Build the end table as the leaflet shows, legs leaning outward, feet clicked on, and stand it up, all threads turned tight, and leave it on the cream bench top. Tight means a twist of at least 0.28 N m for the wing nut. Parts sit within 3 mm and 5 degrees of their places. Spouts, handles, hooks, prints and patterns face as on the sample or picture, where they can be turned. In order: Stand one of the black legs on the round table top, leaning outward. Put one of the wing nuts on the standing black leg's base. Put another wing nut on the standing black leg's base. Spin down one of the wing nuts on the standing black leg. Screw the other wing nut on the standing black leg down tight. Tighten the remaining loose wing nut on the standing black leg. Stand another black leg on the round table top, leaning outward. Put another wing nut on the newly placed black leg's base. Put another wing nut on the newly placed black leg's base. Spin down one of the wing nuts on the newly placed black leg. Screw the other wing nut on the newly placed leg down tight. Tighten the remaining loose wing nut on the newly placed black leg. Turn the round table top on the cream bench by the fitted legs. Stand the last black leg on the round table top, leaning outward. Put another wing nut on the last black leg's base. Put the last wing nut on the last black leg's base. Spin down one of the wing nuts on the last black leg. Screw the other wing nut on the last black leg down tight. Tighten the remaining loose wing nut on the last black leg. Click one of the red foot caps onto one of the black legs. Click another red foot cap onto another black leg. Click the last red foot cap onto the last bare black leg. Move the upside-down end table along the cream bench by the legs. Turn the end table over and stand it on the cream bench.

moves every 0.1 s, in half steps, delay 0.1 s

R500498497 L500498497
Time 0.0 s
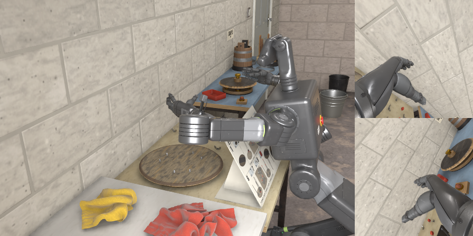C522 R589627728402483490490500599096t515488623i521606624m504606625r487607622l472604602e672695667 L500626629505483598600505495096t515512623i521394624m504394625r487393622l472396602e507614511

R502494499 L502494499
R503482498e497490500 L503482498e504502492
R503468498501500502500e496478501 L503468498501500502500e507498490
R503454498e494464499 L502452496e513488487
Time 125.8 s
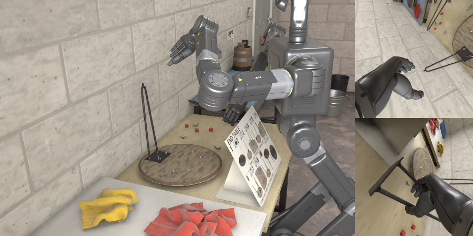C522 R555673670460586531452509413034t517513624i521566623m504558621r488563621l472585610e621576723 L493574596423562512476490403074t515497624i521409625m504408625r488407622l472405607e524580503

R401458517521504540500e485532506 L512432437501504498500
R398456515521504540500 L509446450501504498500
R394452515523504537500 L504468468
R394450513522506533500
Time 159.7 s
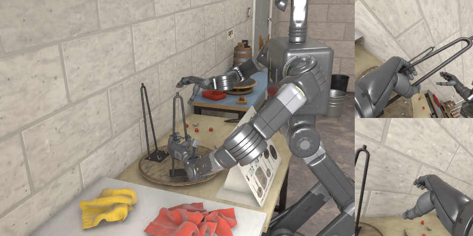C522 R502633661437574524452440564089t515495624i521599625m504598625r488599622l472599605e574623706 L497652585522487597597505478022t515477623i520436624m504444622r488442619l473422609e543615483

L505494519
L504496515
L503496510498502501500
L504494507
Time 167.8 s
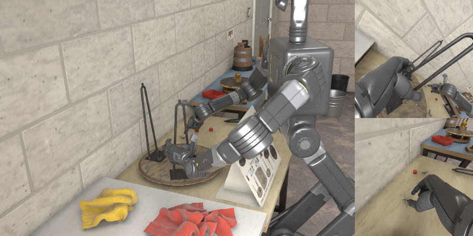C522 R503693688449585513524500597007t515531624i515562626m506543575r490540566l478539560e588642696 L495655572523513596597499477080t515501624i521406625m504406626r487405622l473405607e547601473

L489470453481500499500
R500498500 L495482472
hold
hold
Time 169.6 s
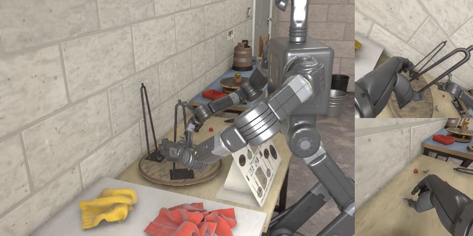C522 R503697689449585513523500597007t515531624i515562626m506543575r490540566l478539560e588643695 L494651565523523594597496477080t515501624i521406625m504406626r487405622l473405607e548594469

R500522500
R502516499 L500498500
R502512499
hold
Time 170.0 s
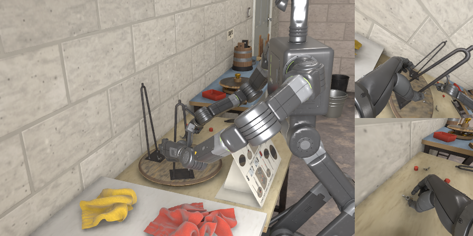C522 R503700688449585512523500597007t515531624i515562626m506543575r490540566l478539560e588643694 L493651565523523594597496477080t515501624i521406625m504406626r487405622l473405607e548594469

hold
R501498502t500501500i500499500
Rt500505500i501494500
hold
Rt500505500i501494500
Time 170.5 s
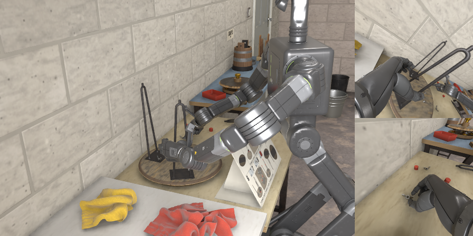C522 R503701689449585512523500597001t515535624i516557626m506543575r490540566l478539560e588644694 L493651565523523594597496477080t515501624i521406625m504406626r487405622l473405607e548594469

Rt500504500i501494500
Rt500504500i500495499
Rt500504500i500496499
Rt500503499i500496499m500500499
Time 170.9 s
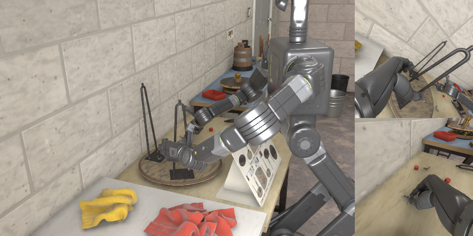C522 R503701689449585513523500597000t515538625i516553626m506543575r490540566l478539560e588644694 L493651565523523594597496477080t515501624i521406625m504406626r487405622l473405607e548594469

Rt500505498i501494498m500500497r500500498l501500498
Rt500505498i501492498r500500497
Rt501506498m500500497r500500497l501500497
Rm500500497r500500497
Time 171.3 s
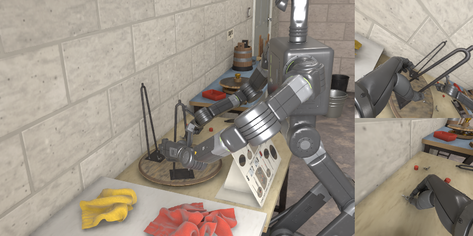C522 R503701689449585513523500597000t515538624i516552626m506543572r490540563l479539557e588644694 L493651565523523594597496477080t515501624i521406625m504406626r487405622l473405607e548594469

R501494498
R500472494500496500500m500500497r500501498l500501498
R502452483500488500500
R500444456500472500500
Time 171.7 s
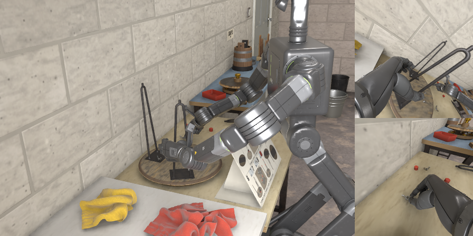C522 R502696687448585511520500598000t515538624i516552626m506544568r490541561l479540555e588642695 L493651565523523594597496477080t515501624i521406625m504406626r487405622l473405607e548594469

R503454427500454500500
R501466406500442500500e508480523
R501478398500434500500e504480522
R500482394500432500500e501482518
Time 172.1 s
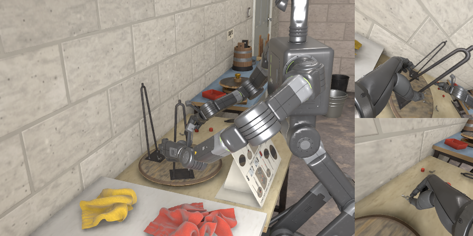C522 R503690673448585496492499600000t515538624i516552626m506544568r490541561l479540555e590639699 L493651565523523594597496477080t515501624i521406625m504406626r487405622l473405607e548594469

R499484392498432501500e498486515
R499482390498432501500e492486510
R498484393498434501500e488486508
R498484395500432500500e481486505
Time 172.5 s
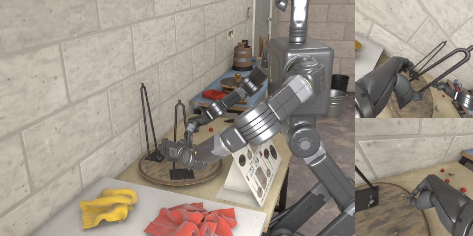C522 R503687652455585474449500586000t515538624i516552626m506543568r490541561l479540555e589637701 L493651565523523594597496477080t515501624i521406625m504406626r487405622l473405607e548594469

R496484395500432500500e474488503
R498482393498432501500e467488501
R496482389498432501500e459490495
R495482389498432501500e452488490
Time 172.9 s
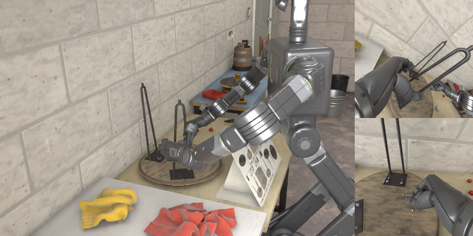C522 R503684631470585457417500556000t515538624i516552626m506543568r490541561l479540555e583635701 L493651565523523594597496477080t515501624i521406625m504406626r487405622l473405607e548594469

R495484391500432500500e442488485
R493484392498432501500e432484479
R494490394498436501500e428482472
R494510410498446501500
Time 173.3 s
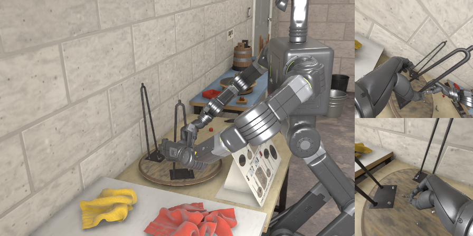C522 R503681609492585448401500515000t515538624i516552626m506543568r490541561l479540555e571632697 L493651565523523594597496477080t515501624i521406625m504406626r487405622l473405607e548594469

R496530433500460500500
R500544463500476500500
R500540485
R501524498
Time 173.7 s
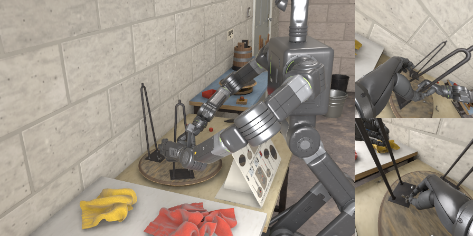C522 R502687598505585447400499490000t515538624i516552626m506543568r490541561l479540555e565633692 L493651565523523594597496477080t515501624i521406625m504406626r487405622l473405607e548594469

hold
R502500501
hold
hold
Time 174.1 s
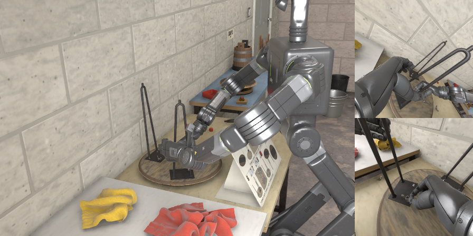C522 R502690598505585447400499490000t515538624i516552626m506544568r490541561l479540555e565633692 L493651565523523594597496477080t515501624i521406625m504406626r487405622l473405607e548594469

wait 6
R502500499
R502504499
R502506499
R502506499
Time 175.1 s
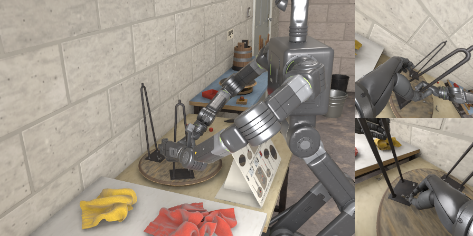C522 R502691597505585447400499490000t515538624i516552626m506543568r490541561l479540555e565634691 L493651565523523594597496477080t515501624i521406625m504406626r487405622l473405607e548594469

hold
R500504500
R500504500
R500504500
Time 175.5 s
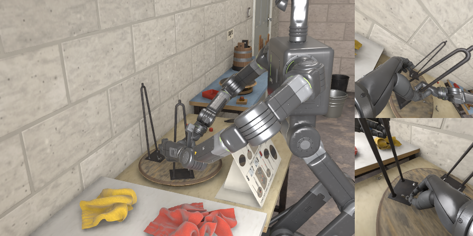C522 R502692597505585447400499490000t515538624i516552626m506543568r490541561l479540555e565634691 L493651565523523594597496477080t515501624i521406625m504406626r487405622l473405607e548594469

R502504501
R502504501
R502504501
R500504500
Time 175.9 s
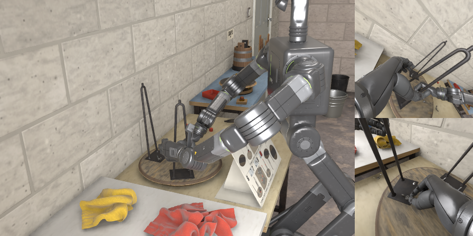C522 R502693597504585447400499490000t515538624i516552626m506543568r490541561l479540555e566635691 L493651565523523594597496477080t515501624i521406625m504406626r487405622l473405607e548594469

hold
hold
Rt500506498i501495498
Rt500503499i500498499
Rt500499500i500501500
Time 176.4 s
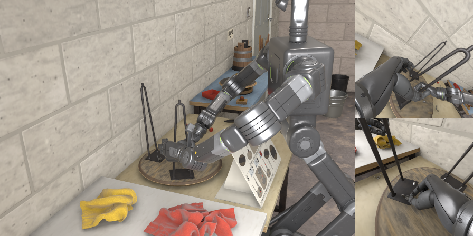C522 R502693597504585447400499490000t515537624i517552626m506543568r490541561l479540555e566635690 L493651565523523594597496477080t515501624i521406625m504406626r487405622l473405607e548594469

R502500501
Rt500498500i500501500
Rt500498500i500502500
Rt500497500i499503500
Rt500493500i499510500m500500502r500500502l500500502
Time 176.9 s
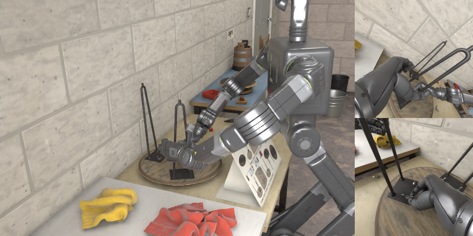C522 R502693597505585447400499490000t515535624i516554626m506543568r490541561l479540555e566635690 L493651565523523594597496477080t515501624i521406625m504406626r487405622l473405607e548594469

Rt500495500i499509500r500499503l500499503
Rt500498500i499506500m500500502r500500504
Rm500500502r500500502l500499502
Rm500500502r500500502l500500502
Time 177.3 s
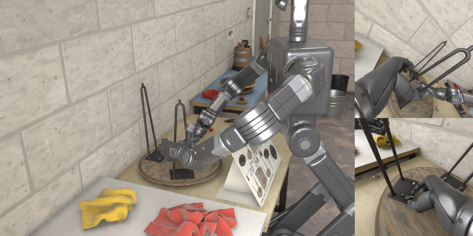C522 R502693597505585447400499490008t515530624i515563626m506543571r490540565l478539558e566635690 L493651565523523594597496477080t515501624i521406625m504406626r487405622l473405607e548594469

Rm500500502
R502490501m500500502
R502478501m500500502
R504458505500498500500m500500502
R506442513502496501500
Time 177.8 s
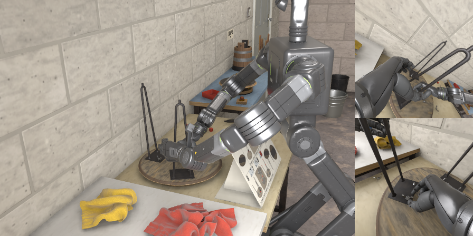C522 R503690597505585447400499490008t515530624i515563626m506543573r490540566l478539559e565634692 L493651565523523594597496477080t515501624i521406625m504406626r487405622l473405607e548594469

R516428529505490503500e491448544
R529418546510482506500e498428561
R538416562513476509500e511414572
R544416569513472509500
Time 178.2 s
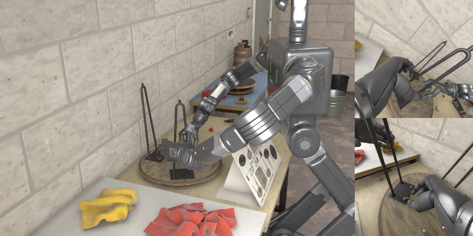C522 R508673607507588454402496478008t515530624i515563626m506543574r490540566l478539559e565622702 L493651565523523594597496477080t515501624i521406625m504406626r487405622l473405607e548594469

R547426574513470511500
R551436579515468510500
R555452587518464512500
R558474590520462511500
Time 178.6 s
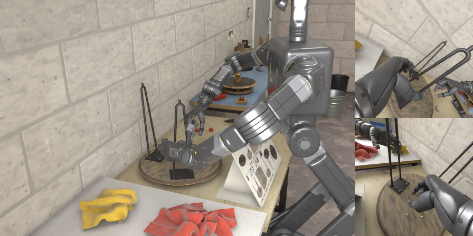C522 R516663621508593463409493460008t515530624i515563626m506543574r490540566l478539559e574605715 L493651565523523594597496477080t515501624i521406625m504406626r487405622l473405607e548594469

R560500591518462512500
R557524588518464512500
R554546585518466512500
R550562576518468512500
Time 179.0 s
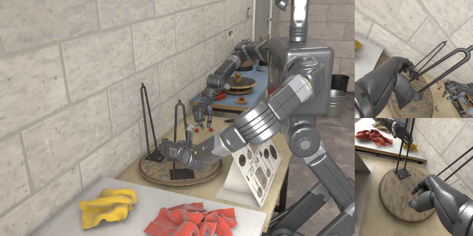C522 R528668640507597478423492437008t515530624i515563626m506543574r490540566l478539559e588594721 L494651565523523594597496477080t515501624i521406625m504406626r487405622l473405607e548594469

R546574570515470510500
R543580565513472511500
R536582556513476509500
R528578540510482506500
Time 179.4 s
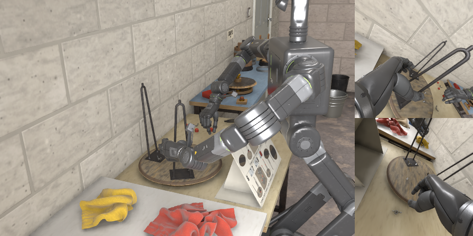C522 R535682651504599487434493426008t515530624i515563626m506543574r490540566l478539559e593593723 L494651565523523594597496477080t515501624i521406625m504406626r487405622l473405607e548594469

R515568523505488503500
R507552509502494501500
R502534501
R500514500
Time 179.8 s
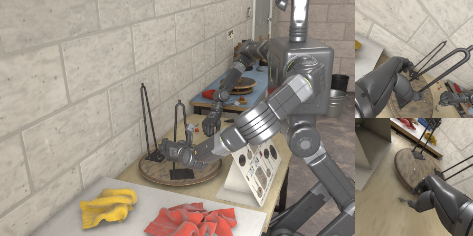C522 R537693654504599489438494422008t515530624i515563626m506543574r490540566l478539559e591597722 L493651565523523594597496477080t515501624i521406625m504406626r487405622l473405607e548594469

hold
R500498500
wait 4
R499498498
hold
